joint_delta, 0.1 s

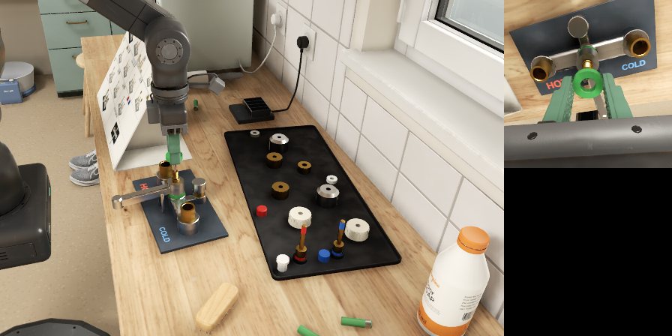R joints 6 23 104 0 53 0, 435 -102 146, 0 0 -100, -9 -100 0, 32. Torso joints 542. Base. Camera 299 -918 670, 29 78 -56, 95 -32 4

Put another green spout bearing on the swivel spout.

R499508507500484501468 B500500500
